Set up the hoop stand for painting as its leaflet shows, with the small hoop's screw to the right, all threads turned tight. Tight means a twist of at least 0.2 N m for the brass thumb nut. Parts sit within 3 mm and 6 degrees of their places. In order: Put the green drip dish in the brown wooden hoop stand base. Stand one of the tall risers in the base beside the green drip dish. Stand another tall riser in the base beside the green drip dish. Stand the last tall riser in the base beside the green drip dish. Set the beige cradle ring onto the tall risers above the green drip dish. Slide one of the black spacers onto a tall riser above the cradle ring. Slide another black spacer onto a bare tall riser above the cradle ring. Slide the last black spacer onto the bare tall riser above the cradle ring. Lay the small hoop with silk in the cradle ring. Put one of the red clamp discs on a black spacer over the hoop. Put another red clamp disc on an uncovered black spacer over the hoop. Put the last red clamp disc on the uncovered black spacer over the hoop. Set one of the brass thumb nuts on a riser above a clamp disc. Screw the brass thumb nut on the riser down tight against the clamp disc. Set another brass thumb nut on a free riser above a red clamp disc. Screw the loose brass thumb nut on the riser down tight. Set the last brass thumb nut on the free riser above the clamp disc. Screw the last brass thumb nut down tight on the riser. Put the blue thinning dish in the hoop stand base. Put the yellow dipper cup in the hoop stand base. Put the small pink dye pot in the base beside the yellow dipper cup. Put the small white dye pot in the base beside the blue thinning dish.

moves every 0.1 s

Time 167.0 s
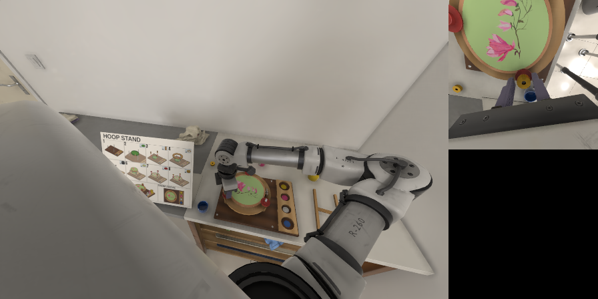C543 R501643332500600500522500402035e583568295

R500500500500440500500e500505500
R500500500499439499500
R500500500499439499500e500502501
R500500500499439500500
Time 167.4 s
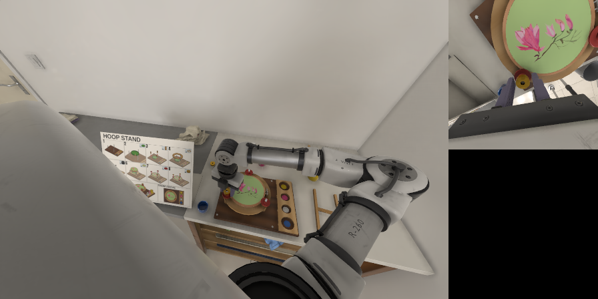C543 R501643332500600500592500461035e583569295

R500500500500439500500e501503499
R500500500500439500500
R500500500500439499500e501503500
R500500500499440499500
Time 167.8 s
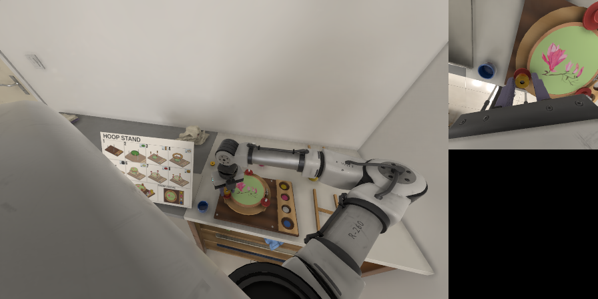C543 R501643332500600501590500543035e583571294

R500500500499440499500e500502501
R500500500499439500500
R500500500500439500500e499501500
R500500500500439500500
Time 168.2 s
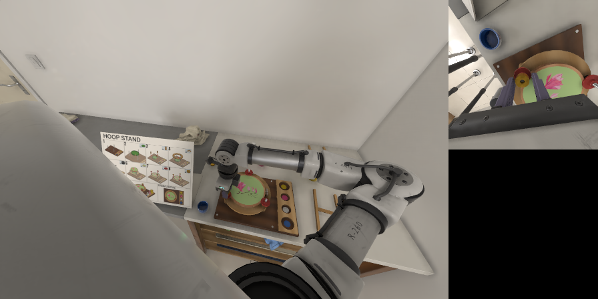C543 R501643332500600500528500596035e583573295

R500500500500439499500
R500500500499439499500e500503501
R500500500499439499500
R500500500499440500500e500501500
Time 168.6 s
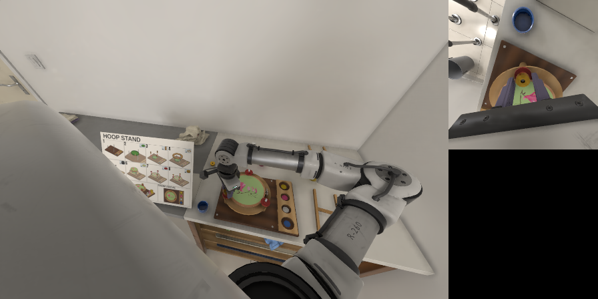C543 R501643332500600500456500590035e583574295

R500500500500440500500
R500500500500439500500e501501499
R500500500500439500500
R500500500499439499500e500502501
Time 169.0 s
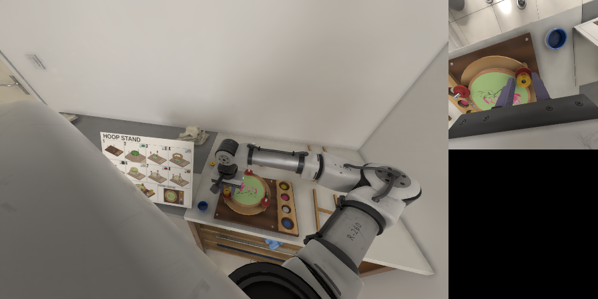C543 R501643332500600500404500526035e584575295

R500500500499440499500e500502501
R500500500500439500500
R500500500500443500465e502501498
R500500500500463500500
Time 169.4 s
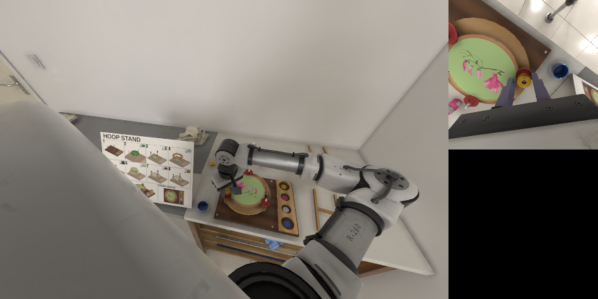C543 R501643332500600501421500438035e584576294

R500500500500485500500
R500500500500497500500
R500500500
hold
